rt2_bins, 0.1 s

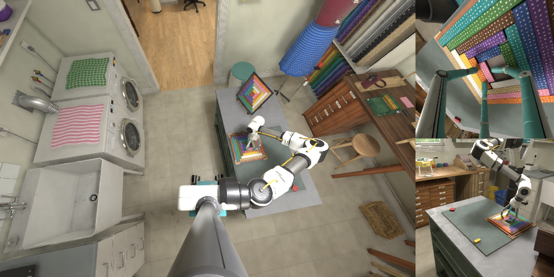R 366 -370 40, -38 -5 -93, 63 -75 -22, 38, tips 0 -25 200, 22 13 199, -22 12 199. Base. Camera 33 -11 1165, 36 0 -93, -1 -100 -1

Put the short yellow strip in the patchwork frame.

0 130 122 131 128 127 128 200 128 128 128 128 128 128 128 128 128 128 128 128
